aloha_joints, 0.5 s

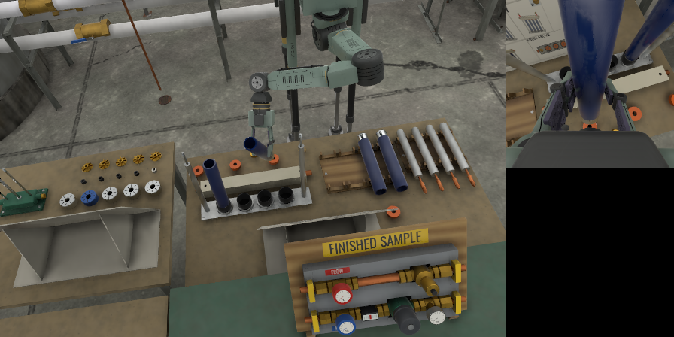R joints -13 106 93 126 -62 -86 -99, 628 -333 880, 62 -15 -77, -29 -96 -5, 46. Torso joints 618. Base. Camera 1564 -307 2007, -61 -5 -79, 10 99 -13
[-0.234, 1.859, 1.622, 2.201, -1.088, -1.495, -1.730, 0.38, 0.618, 0.000, 0.000, 0.000]

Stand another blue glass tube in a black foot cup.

[-0.082, 1.795, 1.811, 1.984, -0.619, -1.371, -1.804, 0.30, 0.619, 0.000, 0.000, 0.000]
